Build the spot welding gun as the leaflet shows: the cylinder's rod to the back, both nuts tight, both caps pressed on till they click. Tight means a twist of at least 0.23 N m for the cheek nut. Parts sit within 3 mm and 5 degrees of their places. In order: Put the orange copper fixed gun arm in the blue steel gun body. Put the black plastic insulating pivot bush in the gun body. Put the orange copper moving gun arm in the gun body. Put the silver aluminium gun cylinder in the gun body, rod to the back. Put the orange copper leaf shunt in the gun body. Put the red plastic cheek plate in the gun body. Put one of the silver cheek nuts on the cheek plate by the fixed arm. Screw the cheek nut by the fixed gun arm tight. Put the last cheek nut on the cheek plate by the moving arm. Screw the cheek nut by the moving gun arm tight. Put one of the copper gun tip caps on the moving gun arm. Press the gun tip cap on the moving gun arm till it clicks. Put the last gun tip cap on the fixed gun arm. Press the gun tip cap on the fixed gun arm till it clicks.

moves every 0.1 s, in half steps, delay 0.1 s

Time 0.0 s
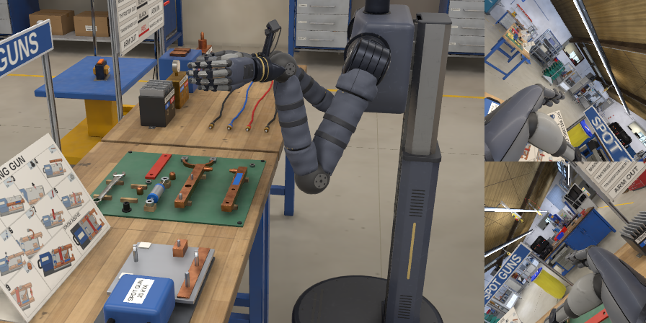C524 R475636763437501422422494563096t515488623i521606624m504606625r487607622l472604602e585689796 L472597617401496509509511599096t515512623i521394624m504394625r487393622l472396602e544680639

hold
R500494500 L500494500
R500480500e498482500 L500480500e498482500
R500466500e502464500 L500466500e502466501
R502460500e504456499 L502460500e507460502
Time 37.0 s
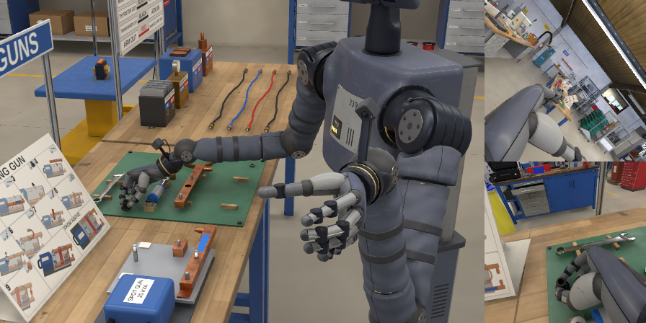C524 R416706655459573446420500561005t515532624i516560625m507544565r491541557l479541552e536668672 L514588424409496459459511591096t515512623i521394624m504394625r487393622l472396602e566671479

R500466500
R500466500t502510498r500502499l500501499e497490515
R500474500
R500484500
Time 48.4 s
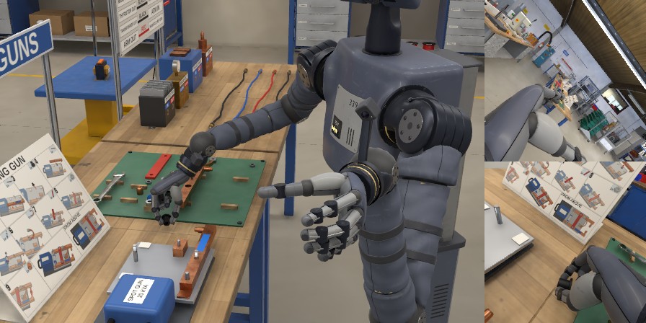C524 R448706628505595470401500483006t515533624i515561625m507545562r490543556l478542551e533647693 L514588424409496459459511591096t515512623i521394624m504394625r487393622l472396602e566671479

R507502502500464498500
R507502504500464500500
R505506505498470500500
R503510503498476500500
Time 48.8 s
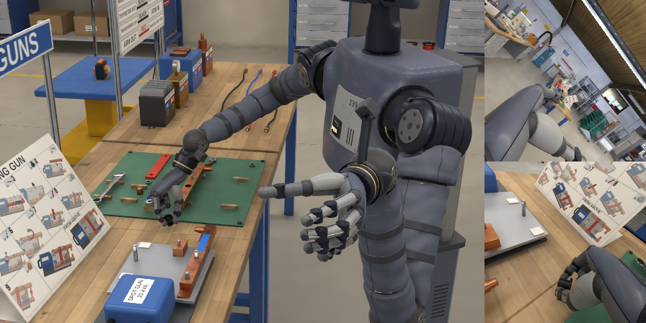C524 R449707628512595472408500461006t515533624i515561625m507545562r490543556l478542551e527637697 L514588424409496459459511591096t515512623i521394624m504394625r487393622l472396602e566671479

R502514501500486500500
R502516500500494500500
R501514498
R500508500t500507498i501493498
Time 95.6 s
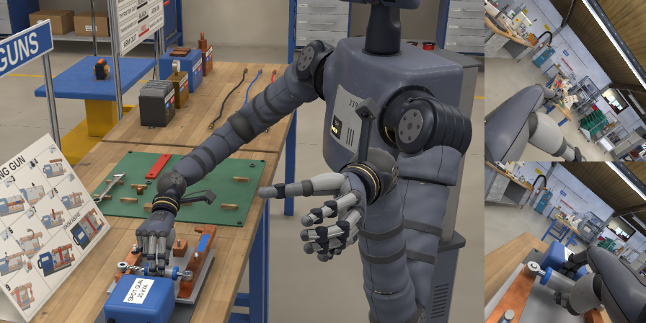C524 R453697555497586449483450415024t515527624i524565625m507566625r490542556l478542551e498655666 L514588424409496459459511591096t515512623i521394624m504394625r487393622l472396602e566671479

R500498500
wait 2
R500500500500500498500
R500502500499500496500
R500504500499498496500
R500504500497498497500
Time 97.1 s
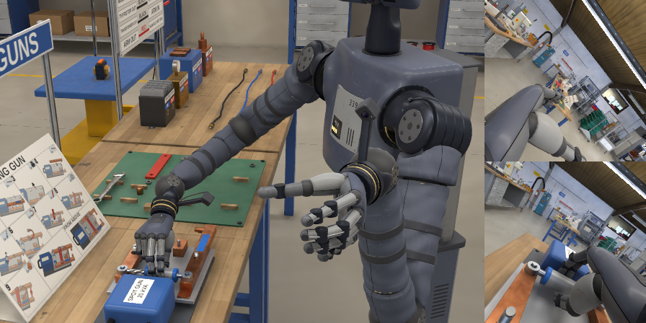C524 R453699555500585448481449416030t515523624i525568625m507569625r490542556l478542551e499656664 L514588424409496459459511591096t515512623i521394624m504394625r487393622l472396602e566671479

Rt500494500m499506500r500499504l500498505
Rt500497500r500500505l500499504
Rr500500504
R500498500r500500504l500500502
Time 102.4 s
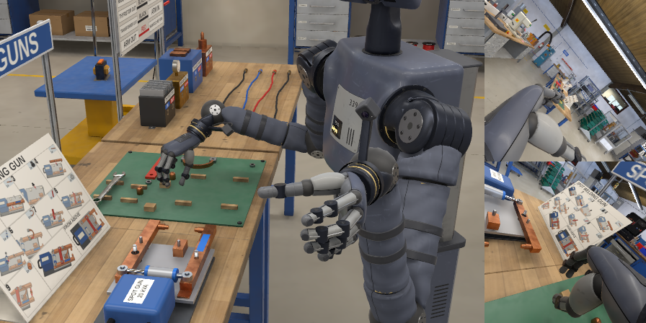C524 R451689655481596480420474446036t515521624i524572625m506572626r490540566l478539560e553668674 L514588424409496459459511591096t515512623i521394624m504394625r487393622l472396602e566671479

R497508606507526494500
R497508606507524494500
R497510606506524492500
R495510606506526492500
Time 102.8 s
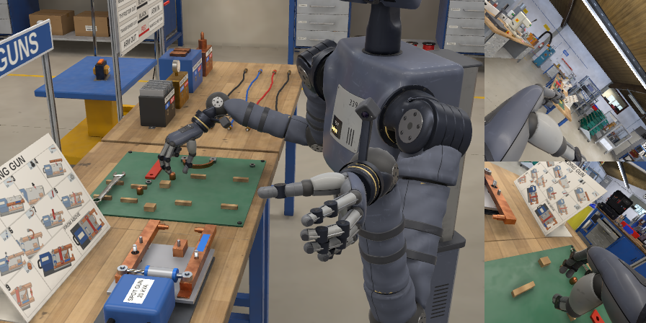C524 R450690679483598488410480461036t515521624i524572625m506572626r490540566l478539560e553664678 L514588424409496459459511591096t515512623i521394624m504394625r487393622l472396602e566671479

R495510606506526492500
R497510606506526492500
R497512606506526492500
R495512606504526493500
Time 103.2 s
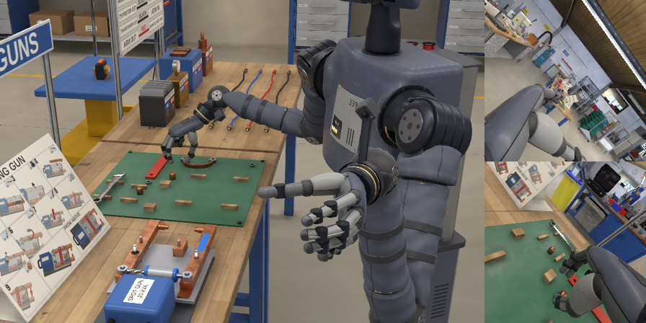C524 R450693702487599495403486479036t515521624i524572625m506572626r490540566l478539560e549660683 L514588424409496459459511591096t515512623i521394624m504394625r487393622l472396602e566671479

R495514606504524491500
R496518604504524491500
R495518600504524493500
R497516591504522493500
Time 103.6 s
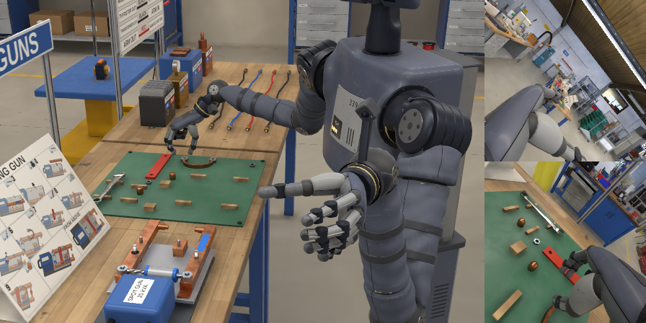C524 R449696725493600498400493497036t515521624i524572625m506572626r490540566l478539560e542655688 L514588424409496459459511591096t515512623i521394624m504394625r487393622l472396602e566671479

R498512568503516495500
R498508542503512495500
R498502519
R499500506
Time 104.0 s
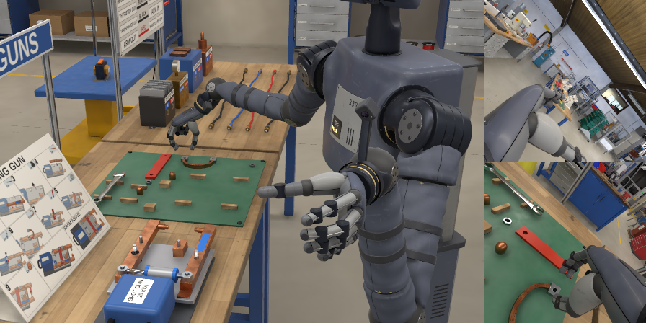C524 R449699739497600500400497508036t515521624i524572625m506572626r490540566l478539560e536651691 L514588425409496459459511591096t515512623i521394624m504394625r487393622l472396602e566671479

hold
hold
R500504498
R500512500
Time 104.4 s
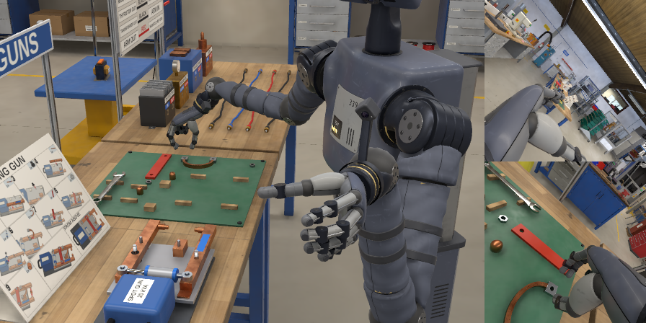C524 R449699739497600501400497508036t515521624i524572625m506572626r490540566l478539560e536651691 L514588424409496459459511591096t515512623i521394624m504394625r487393622l472396602e566671479

R500522500
R498528500499500502500
R498530500
R500530500
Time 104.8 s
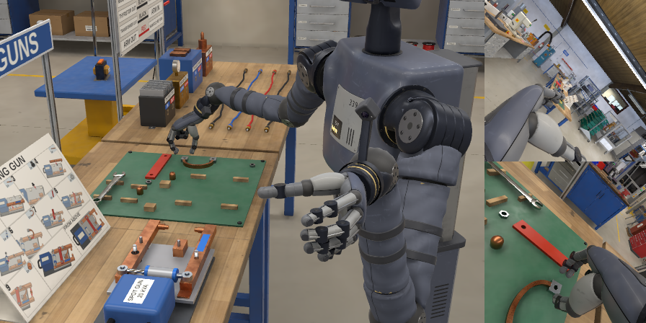C524 R448704739496600500400496508036t515521624i524572625m506572626r490540566l478539560e535652690 L514588424409496459459511591096t515512623i521394624m504394625r487393622l472396602e566671479

R500526500
R500520500
R500514500
R500510500
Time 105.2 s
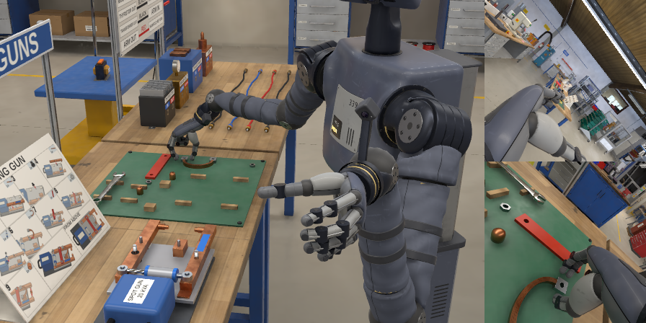C524 R448709739496600500400496508036t515521624i524572625m506572626r490540566l478539560e533653688 L514588424409496459459511591096t515512623i521394624m504394625r487393622l472396602e566671479

hold
hold
Rt501504501i500497501m500495500
Rt500505500i500496500
Rt500506500i500496500m500494500
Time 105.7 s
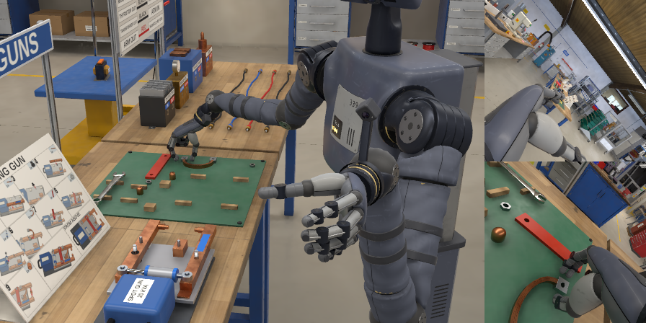C524 R448709739496600500400496508035t515521625i524571626m506570626r490540566l478539560e533653688 L514588424409496459459510591096t515512623i521394624m504394625r487393622l472396602e566671479

Rt500507500i500494500m500494500
Rm500494500
Rt500506500i500495500m500494500
Rt500507500i500494500m500494500
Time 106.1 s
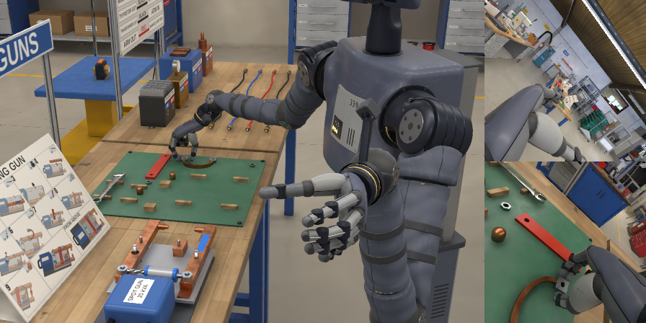C524 R448709739496600500400496508024t515525625i524565626m506563626r490540566l478539560e533653688 L514588424409496459459510591096t515512623i521394624m504394625r487393622l472396602e566671479

Rt500507499i500494500m500500499
Rt500503499i500494500
Rt501509498i499497499m500495498
Rt502520494i498493497m500490497r500501498l501501498
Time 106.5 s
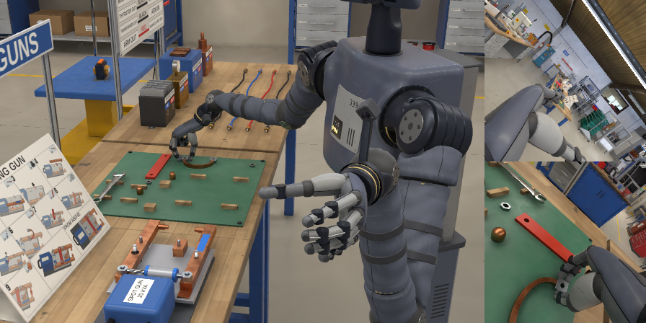C524 R448709739496600500400496508020t515527625i524561626m506562625r490540566l478539560e533653688 L514588424409496459459510591096t515512623i521394624m504394625r487393622l472396602e566671479

Rt503529490i498488495m499486495r500500497
Rt503531489i498487495m499486494l501500497
Rr500500497l500500498
Rr500500497l500500498
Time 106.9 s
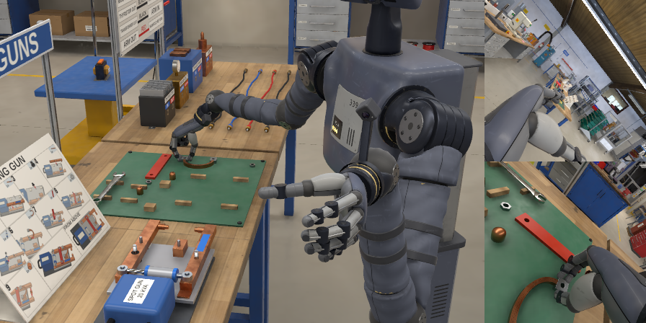C524 R448709739496600500400496508017t515529625i524560625m506560625r490540563l479540557e533653688 L514588424409496459459510591096t515512623i521394624m504394625r487393622l472396602e566671479

Rl500500498
Rr500500497l501501498
R500504500
R500500500r500501497l500501498
R500494500
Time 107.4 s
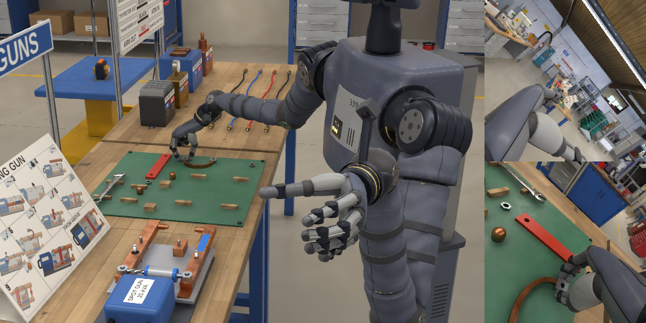C524 R448709739496600500400496508017t515529625i524560625m506560625r490540559l479541554e533653688 L514588424409496459459511591096t515512623i521394624m504394625r487393622l472396602e566671479

R500486500
R500474500t503529489i498487495r499501498l500501498
R500466500
R500462500
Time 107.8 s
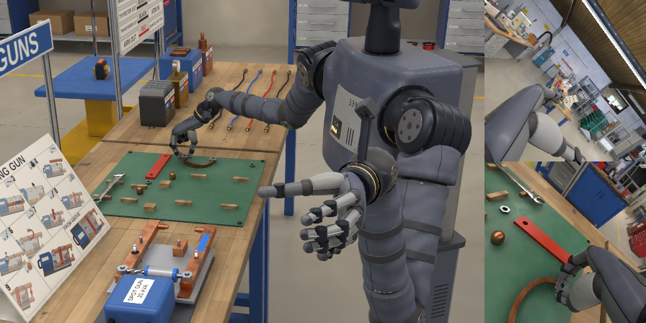C524 R448706739496600500400496508017t515529625i524560625m506560625r490541557l478541552e534653689 L514588425409496459459511591096t515512623i521394624m504394625r487393622l472396602e566671479

R500462500r500502499
R500472500
R500482500
R500490500
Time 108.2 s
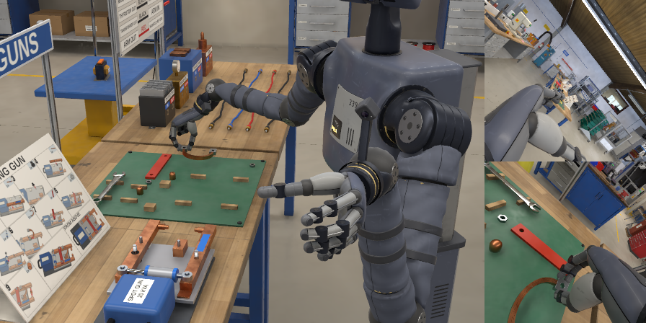C524 R448699739496600500400496508017t515529625i524560625m506560625r490543556l478542551e536651690 L514588425409496459459511591096t515512623i521394624m504394625r487393622l472396602e566671479

hold
hold
R502496489500494498500
R503492477500488498500
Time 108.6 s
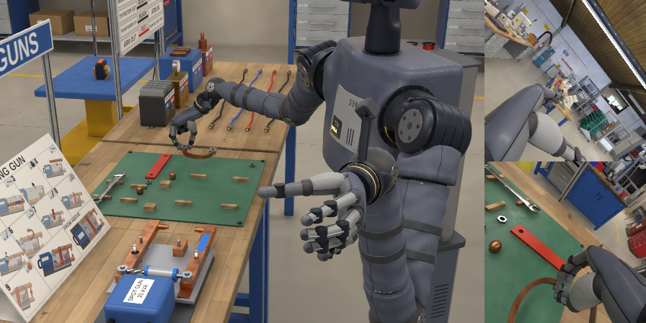C524 R448699738496600500400496506017t515529625i524560625m506560625r490543556l478542551e536651691 L514588425409496459459511591096t515512623i521394624m504394625r487393622l472396602e566671479

R503488462500478498500
R504486450498470499500
R506484439498466499500
R507484435500464498500
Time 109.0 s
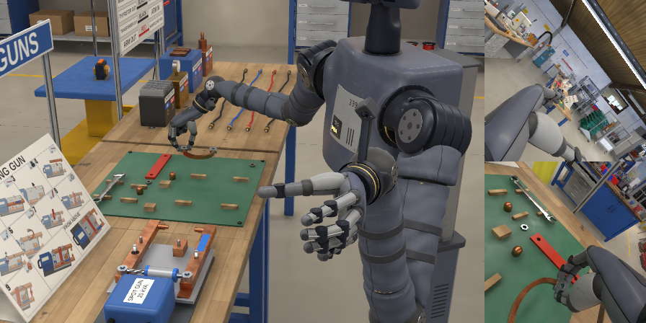C524 R449696730497600499401497490017t515528625i524560625m506560625r490543556l478542551e538651690 L514588425409496459459511591096t515512623i521394624m504394625r487393622l472396602e566671479

R507482435500462498500
R507482435498460499500
R504484433498462499500
R504486433498462499500
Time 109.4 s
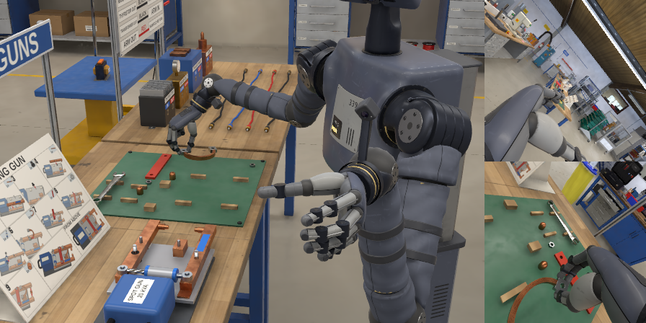C524 R450693714498600498409498459017t515528625i524560625m506560625r490543556l478542551e540652690 L514588425409496459459511591096t515512623i521394624m504394625r487393622l472396602e566671479

R507486435498462499500
R507486435498462499500
R504486433500462498500
R505486435500462498500
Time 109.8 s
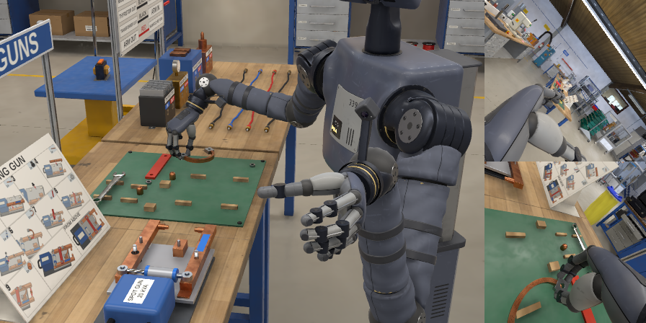C524 R451690701499600497422498437017t515528625i524560625m506560625r490543556l478542551e540652690 L514588425409496459459511591096t515512623i521394624m504394625r487393622l472396602e566671479

R505488435500462498500
R505488435500462498500
R505490435500462498500
R507492435500462498500
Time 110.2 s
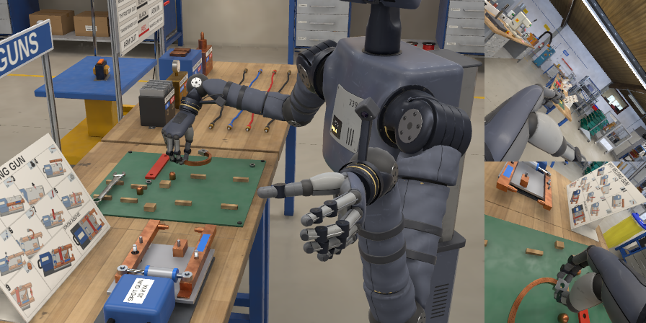C524 R452688685501600498446499416017t515529625i524560625m506560625r490543556l478542551e537651690 L514588425409496459459511591096t515512623i521394624m504394625r487393622l472396602e566671479

R506492433500462498500
R504492433500462498500
R505494435500462498500
R507494435500464498500
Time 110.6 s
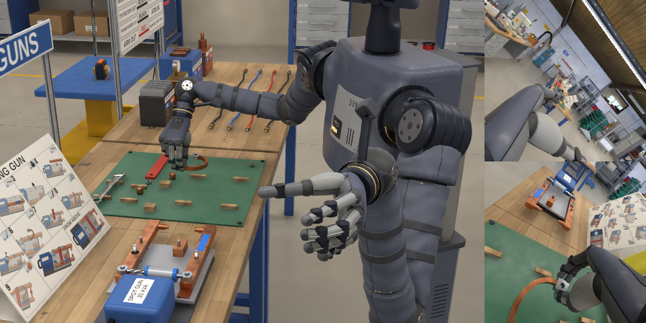C524 R454687671503600498473499404017t515528625i524560625m506560625r490543556l478542551e532650690 L514588424409497459459511591096t515512623i521394624m504394625r487393622l472396602e566671479

R507494435500464498500
R507496435500462498500
R505496435500462498500
R504498433501462498500
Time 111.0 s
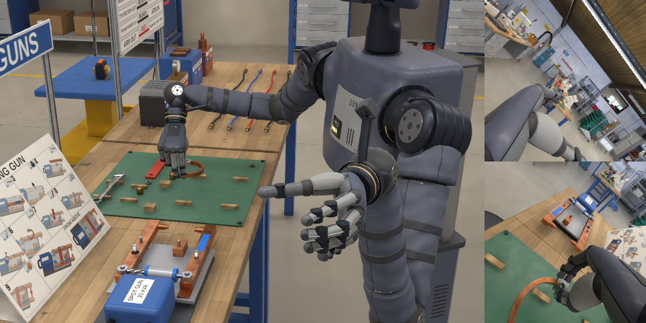C524 R455686658504600499497499400017t515528625i524560625m506560625r490543556l478542551e528650690 L514588424409496459459511591096t515512623i521394624m504394625r487393622l472396602e566671479

R504498433502462500500
R507498435500462500500i498488495m499486493
R507498435500462500500e459486491
R506498433500464500500e454484490
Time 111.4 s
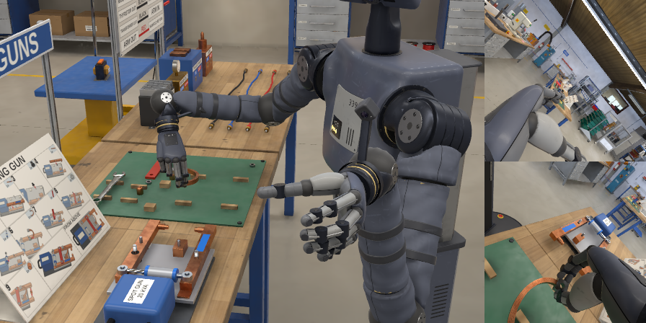C524 R456686642504600502530500404016t515528625i524560625m506559624r490543556l478542551e517648686 L514588424409497459459511591096t515512623i521394624m504394625r487393622l472396602e566671479

R505498435500464500500e454492480
R507498435501462498500e451494475
R506498433502462500500e450494471
R506498433500462500500e449492469
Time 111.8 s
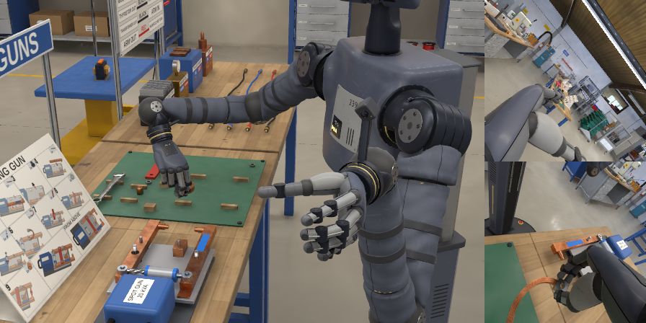C524 R457686630505600504552501415016t515528625i524560625m506559624r490543556l478542551e509647683 L514588425409497459459511591096t515512623i521394624m504394625r487393622l472396602e566671479

R506498433500462500500e449488467
R507498435500464500500e448488463
R507498435502464500500e449488461
R507498435502462500500e448486455
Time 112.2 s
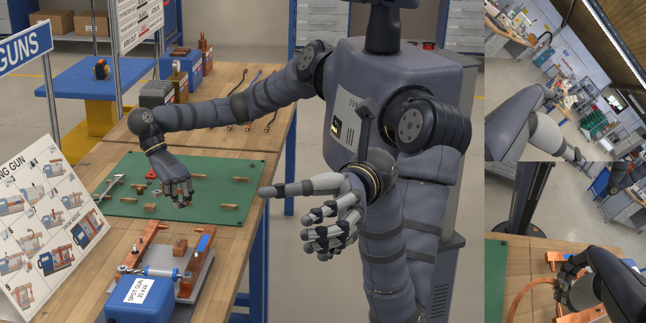C524 R458686615503600505574501433016t515528625i524560625m506559624r490543556l478542551e498645676 L514588424409497459459511591096t515512623i521394624m504394625r487393622l472396602e566671479

R505500435500462500500e449484452
R506500433500462500500e451484448
R507500435500462502500e452482444
R507500435500464502500e455480441
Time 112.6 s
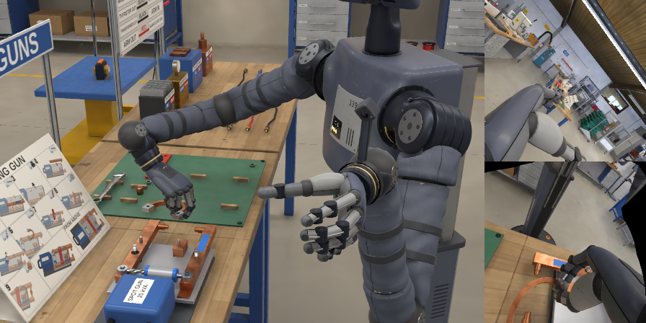C524 R459687601502600506590501457016t515528625i524560625m506559624r490543556l478542551e486642665 L514588424409497459459511591096t515512623i521394624m504394625r487393622l472396602e566671479

R506504439502466501500e459480440
R505506445502468501500e466484442
R505512460500478500500e479494456
R502516475500486500500
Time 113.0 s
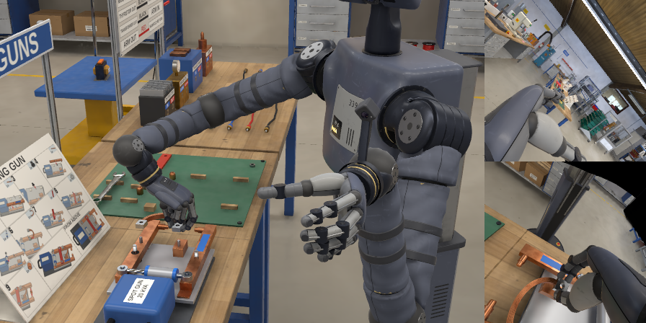C524 R460689588500600508598502482016t515528625i524560625m506559624r490543556l478542551e477638650 L514588424409497459459510591096t515512623i521394624m504394625r487393622l472396602e566671479

R502516489
R501512498
hold
hold
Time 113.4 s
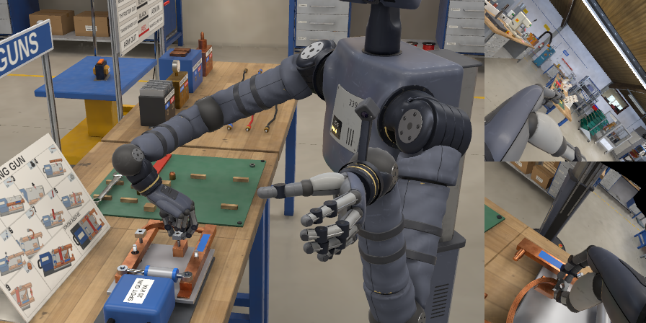C524 R461691586499600508599502485016t515528625i524560625m506559624r490543556l478542551e476639648 L514588424409497459459511591096t515512623i521394624m504394625r487393622l472396602e566671479

R500498500500500502500t501530488i498489496
hold
hold
R500500502501498504500
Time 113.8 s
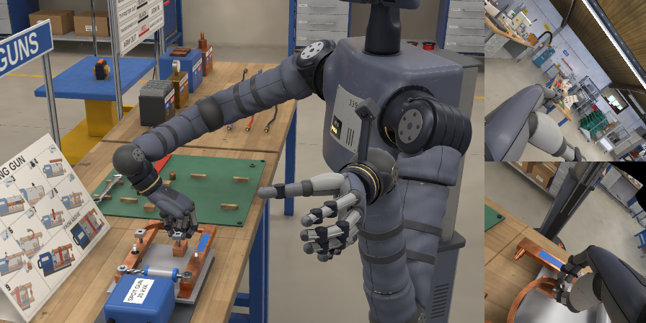C524 R460691586499600508599502485017t514528625i523560625m506559624r490543556l478542551e476639648 L514588424409497459459511591096t515512623i521394624m504394625r487393622l472396602e566671479

R502502501503498505500
R502506500503498505500
R500508500503498505500
R500508500503498503500
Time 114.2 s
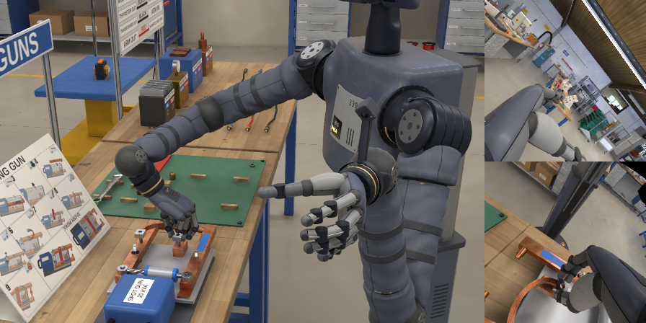C524 R460693586496599509599506486017t514528625i523560625m506559624r490543556l478542551e476639648 L514588424409497459459511591096t515512623i521394624m504394625r487393622l472396602e566671479

R502508500502498501500
R502510501
R500510502
R500506500
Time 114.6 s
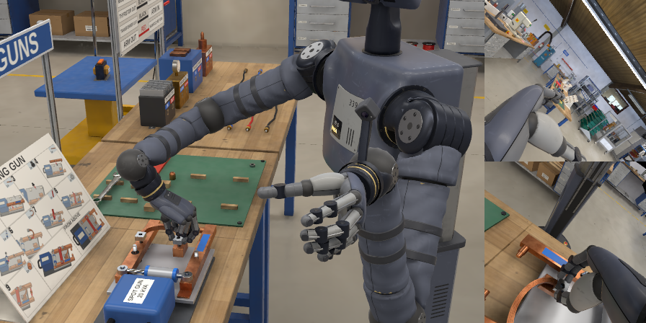C524 R461695587495599511599507487017t514528625i523560625m506559624r490543556l478542551e477640648 L514588424409497459459511591096t515512623i521394624m504394625r487393622l472396602e566671479

hold
R500500500
R500500500500500502500
hold
hold
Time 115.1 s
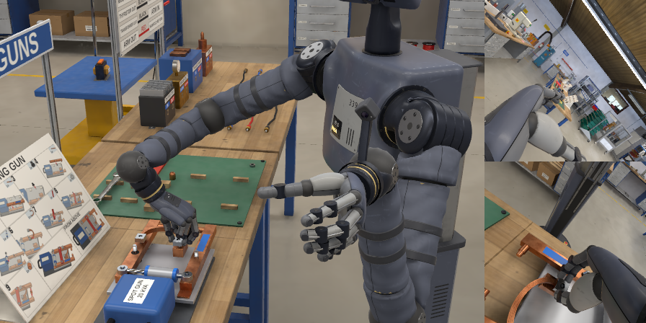C524 R461696586495599511599507487017t514528625i523560625m506559624r490543556l478542551e477640647 L514588424409496459459511591096t515512623i521394624m504394625r487393622l472396602e566671479

R500500500500500500500
R500502500
R500506500501500498500
R500506500
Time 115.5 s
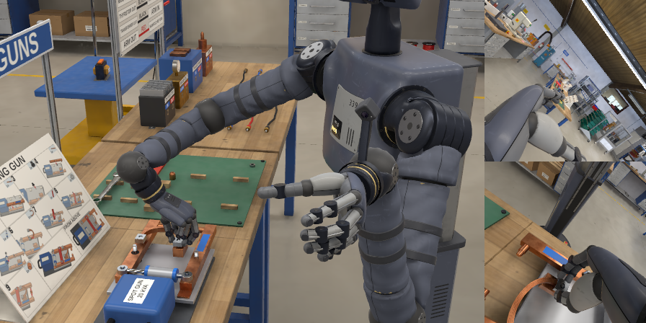C524 R461696587495599511599506487017t514528625i523560625m506559624r490543556l478542551e477640647 L514588424409496459459511591096t515512623i521394624m504394625r487393622l472396602e566671479

R500506500
R500504500500502498500t501523492i499492497m500490496
R500502500t500508498i500497499m500497499
R500502500500500500500t500499500i500501500m500501500
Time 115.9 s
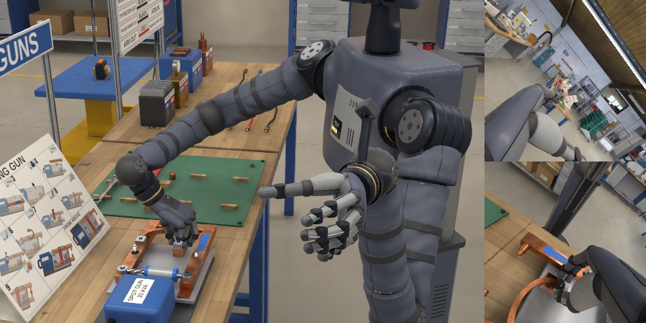C524 R461697586497599511599504486017t514528625i523560625m506559624r490543556l478542551e477641647 L514588424409496459459511591096t515512623i521394624m504394625r487393622l472396602e566671479

Rt500498500i500502500m499502500
Rt500497500i500503500m500503500
Rt500496500i500504500m500504500
Rt500495499i500508500m500509500r500498504l501498502
